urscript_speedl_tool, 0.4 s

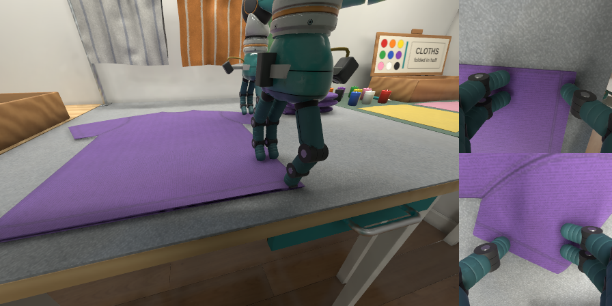R 65 120 479, 1 100 -1, -26 1 97, 49, tips 0 -34 145, 12 32 146, -12 32 146. L 70 121 201, -1 100 1, 26 1 -97, 50, tips 0 34 146, 12 -33 147, -12 -33 146. Base. Head -15 28. Camera 919, 0 47 88, 100 0 0

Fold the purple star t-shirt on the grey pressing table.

speedl(in_tool([0.000, 0.001, 0.007, 0.00, 0.00, 0.00]), a=5) # right
rq_move(149) # right
set_thumb([0.000, 0.000, 0.000]) # right
set_index([0.000, 0.006, 0.003]) # right
set_middle([0.000, 0.006, 0.003]) # right
speedl(in_tool([0.000, 0.000, 0.003, 0.00, 0.00, 0.00]), a=5) # left
rq_move(152) # left
set_thumb([0.000, 0.001, 0.000]) # left
set_index([0.000, 0.000, 0.000]) # left
set_middle([0.000, 0.000, 0.000]) # left
set_base([0.000, 0.000, 0.000])
set_head([0.00, 0.00])
